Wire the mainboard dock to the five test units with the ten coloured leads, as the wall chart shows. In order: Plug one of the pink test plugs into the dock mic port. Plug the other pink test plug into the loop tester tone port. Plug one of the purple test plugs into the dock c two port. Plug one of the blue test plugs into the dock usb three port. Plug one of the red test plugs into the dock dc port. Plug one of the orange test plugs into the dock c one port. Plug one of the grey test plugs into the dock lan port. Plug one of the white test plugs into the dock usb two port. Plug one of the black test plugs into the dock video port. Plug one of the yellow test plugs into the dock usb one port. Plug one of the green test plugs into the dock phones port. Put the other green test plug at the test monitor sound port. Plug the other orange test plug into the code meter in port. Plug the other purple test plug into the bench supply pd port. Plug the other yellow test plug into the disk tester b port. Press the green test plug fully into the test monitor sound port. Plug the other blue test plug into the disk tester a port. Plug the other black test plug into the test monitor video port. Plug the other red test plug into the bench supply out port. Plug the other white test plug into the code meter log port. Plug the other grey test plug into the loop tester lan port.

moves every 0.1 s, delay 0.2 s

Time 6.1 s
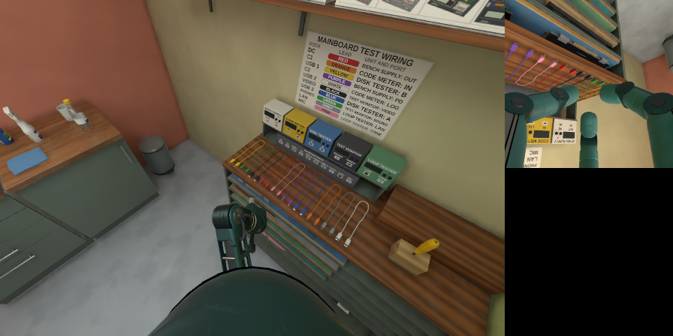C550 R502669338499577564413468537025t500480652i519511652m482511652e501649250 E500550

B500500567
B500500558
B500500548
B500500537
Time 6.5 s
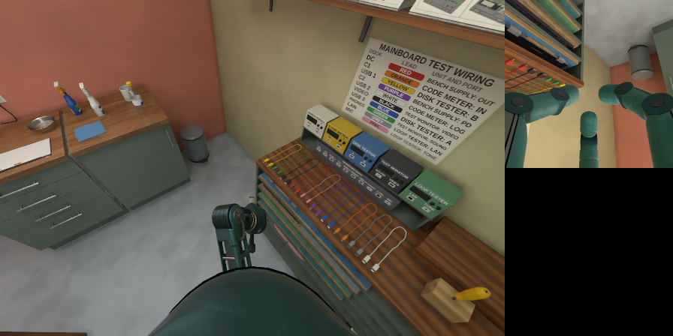C550 R503669338499577564413468537024t500480652i518510652m482510652e502649251 E500550

R501500500 B500500525
B500500513
R502500500500501500500 B503500503
B512500499
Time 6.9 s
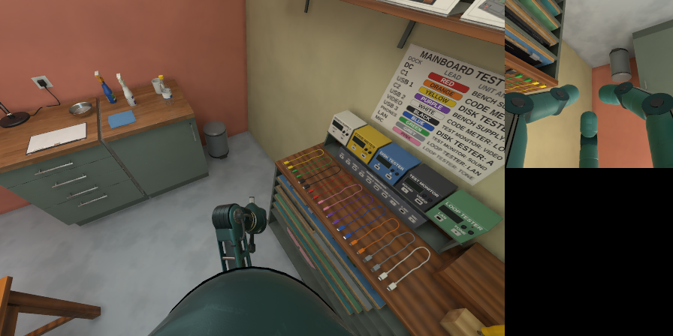C550 R503669338499577564413468537024t500480652i518510652m482510652e502649251 E500550

B523500498
B534500499
B544500499
B553500499
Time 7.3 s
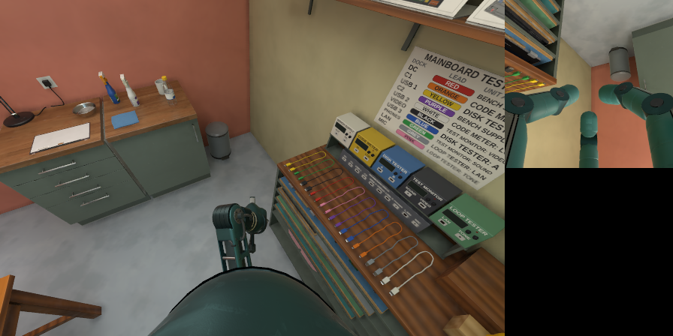C550 R503669339500576565413468538024t500480652i518510652m482510652e502650254 E500550

B560500498
B565500498
B569500498
B571500498
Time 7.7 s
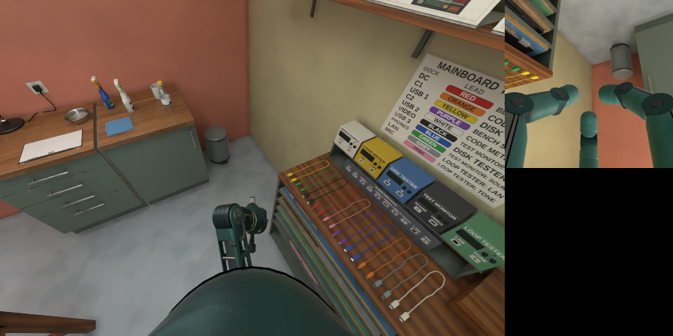C550 R503669338500577564413468538024t500480652i518510652m482510652e502649254 E500550

B572500498
B570500498
B567500498
B561500498
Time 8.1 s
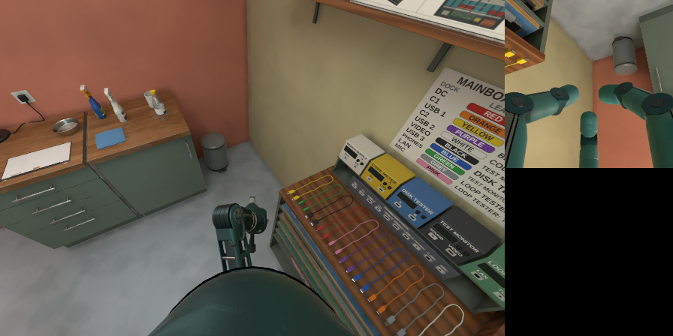C550 R503669338500577564413468538024t500480652i518510652m482510652e502649251 E500550

B554500498
B545500499
B535500499
B525500499
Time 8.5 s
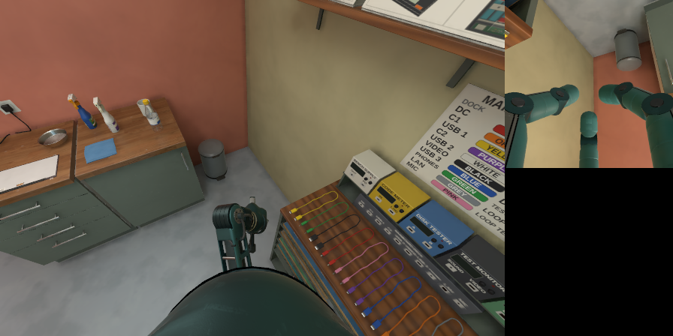C550 R503669337500577564413468538024t500480652i518510652m482510652e502649250 E500550

B514500499
B504500498
B499500493
B499500483
